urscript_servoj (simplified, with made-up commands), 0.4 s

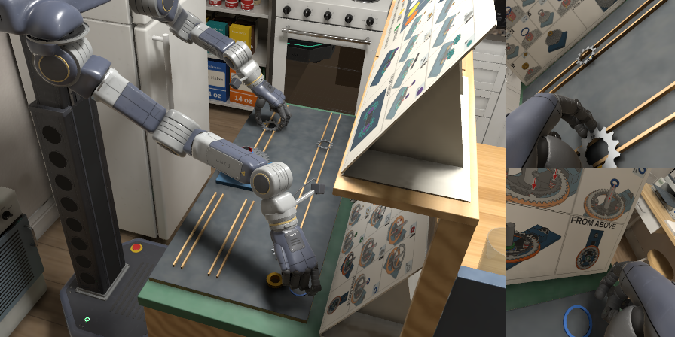R joints -12 54 49 50 -53 -58 26, 672 -341 34, 0 0 -100, 71 -70 0, 31, tips 16 15 108, 16 79 108, 6 44 74, -10 40 66, -21 39 60. L joints 88 52 -110 114 24 -59 40, 434 261 30, 1 0 -100, -100 0 -1, 54, tips 15 -12 124, 23 -82 125, 6 -81 125, -9 -40 63, -21 -39 57. Torso joints 663. Base. Camera 780 -1077 899, -23 76 -61, 95 30 3
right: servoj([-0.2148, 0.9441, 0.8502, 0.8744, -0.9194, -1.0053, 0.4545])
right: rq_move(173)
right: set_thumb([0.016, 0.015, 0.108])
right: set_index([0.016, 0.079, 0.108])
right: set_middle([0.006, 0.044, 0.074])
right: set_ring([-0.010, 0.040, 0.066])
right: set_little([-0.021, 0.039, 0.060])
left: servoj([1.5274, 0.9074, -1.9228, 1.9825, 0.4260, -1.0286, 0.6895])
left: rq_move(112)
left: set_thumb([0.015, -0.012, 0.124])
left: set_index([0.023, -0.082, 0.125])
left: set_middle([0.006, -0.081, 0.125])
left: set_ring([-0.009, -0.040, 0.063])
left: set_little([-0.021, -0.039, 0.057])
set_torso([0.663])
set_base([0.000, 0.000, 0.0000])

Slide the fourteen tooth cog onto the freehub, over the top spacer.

right: servoj([-0.2139, 0.9445, 0.8501, 0.8732, -0.9195, -1.0050, 0.4545])
right: set_middle([0.006, 0.044, 0.073])
left: servoj([1.3794, 0.8622, -1.8323, 2.0660, 0.3694, -1.2272, 0.7981])
left: rq_move(164)
left: set_thumb([0.015, -0.026, 0.123])
left: set_index([0.023, -0.073, 0.125])
left: set_middle([0.006, -0.072, 0.124])
left: set_ring([-0.010, -0.041, 0.059])
left: set_little([-0.021, -0.040, 0.054])
